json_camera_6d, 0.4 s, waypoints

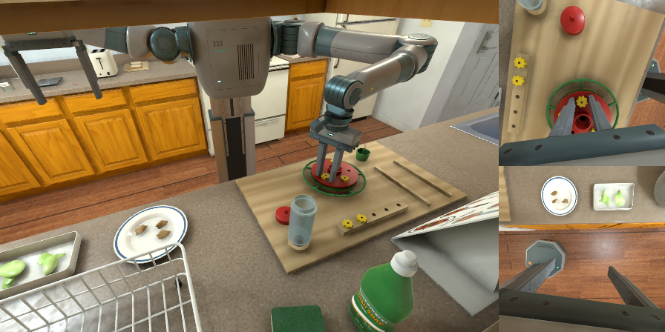R -481 -187 624, 3 80 59, -98 16 -16, 128. L 239 26 726, 3 80 59, -70 -40 59, 33. Base. Camera 519, -3 -81 -59
{"right": {"position": [-0.481, -0.187, 0.624], "rotation": [0.219, 0.573, -0.790, -0.975, 0.156, -0.157], "gripper": 0.128}, "left": {"position": [0.239, 0.026, 0.726], "rotation": [-0.710, 0.437, -0.552, -0.703, -0.404, 0.585], "gripper": 0.033}, "base": [0.000, 0.000, 0.000]}

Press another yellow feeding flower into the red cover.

{"right": {"position": [-0.481, -0.187, 0.624], "rotation": [0.219, 0.572, -0.791, -0.975, 0.155, -0.157], "gripper": 0.128}, "left": {"position": [0.246, 0.020, 0.690], "rotation": [-0.786, 0.392, -0.479, -0.617, -0.452, 0.644], "gripper": 0.033}, "base": [0.000, 0.000, 0.000]}
